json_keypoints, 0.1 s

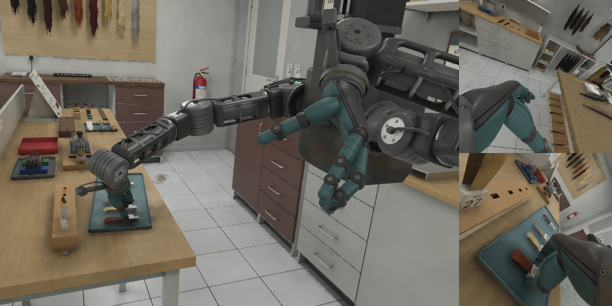R 587 -173 19, -33 0 -94, -1 -100 0, 13, tips 15 26 124, 15 64 125, 7 43 70, -10 40 62. L 453 456 380, 81 1 -59, 25 -91 33, 96, tips 15 12 123, 21 -106 124, 4 -106 125, -13 -107 122. Base. Camera 692 826 512, -36 -89 -28, -93 36 8
{"right": {"points": [626.6, -173.7, 132.3, 587.3, -157.0, 18.9, 587.0, -189.7, 18.9], "thumb": [14.8, 25.9, 124.2], "index": [15.3, 63.8, 125.1], "middle": [6.6, 43.5, 70.2], "ring": [-10.2, 40.4, 61.7]}, "left": {"points": [355.7, 454.8, 450.4, 467.5, 403.4, 399.2, 438.3, 508.9, 361.0], "thumb": [15.0, 12.0, 123.1], "index": [21.1, -105.6, 124.2], "middle": [3.9, -106.2, 125.3], "ring": [-12.6, -106.9, 121.5]}, "base": [0.0, 0.0, 0.000]}

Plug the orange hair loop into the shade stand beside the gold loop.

{"right": {"points": [621.0, -173.2, 138.9, 587.5, -163.4, 23.7, 587.4, -183.4, 23.7], "thumb": [15.9, 32.0, 123.1], "index": [16.2, 57.8, 124.2], "middle": [6.6, 43.5, 67.1], "ring": [-10.2, 40.8, 58.7]}, "left": {"points": [355.6, 454.9, 450.5, 467.3, 403.4, 399.2, 438.2, 509.0, 361.0]}, "base": [0.0, 0.1, 0.000]}
